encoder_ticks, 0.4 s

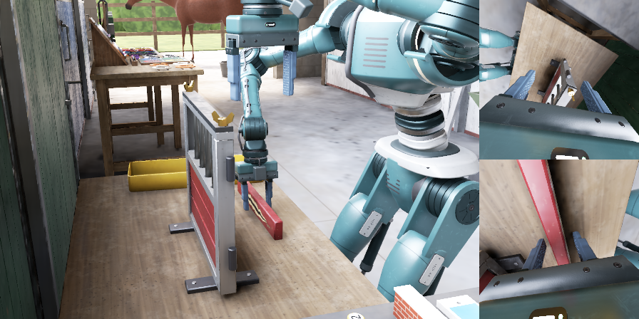R joints 67 45 -112 111 59 -55 -13, 333 -158 26, 0 12 -99, -100 1 0, 54. L joints 107 52 -86 98 103 -105 -30, 454 262 415, 0 0 -100, 98 20 0, 90. Torso joints 406. Base. Camera 705 1036 552, -25 -92 -30, -96 27 -1
2806,2559,772,3311,2718,1417,1903,54,3264,2645,1064,3168,3217,853,1701,90,406,0,0,2048

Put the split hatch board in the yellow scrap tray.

2806,2559,772,3311,2718,1418,1900,9,3264,2645,1064,3168,3217,853,1701,90,406,0,0,2048
